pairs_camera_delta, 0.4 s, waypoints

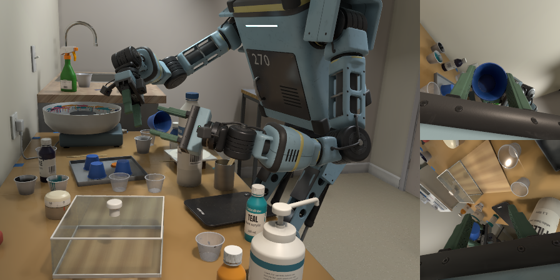R -215 -66 1122, 19 85 -49, 20 46 87, 62. L -127 -47 995, -96 -25 15, 28 -93 23, 51. Base. Camera 1117, 5 -97 -25

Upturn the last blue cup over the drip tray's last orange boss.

R: position x=+32 y=-20 z=-34 rotation rx=-3.6 ry=+11.9 rz=-12.2 | L: position x=+3 y=-22 z=+5 rotation rx=+3.9 ry=-0.3 rz=+4.9 grip=-1 | base forward=+0 left=+0 turn_left=+0.0
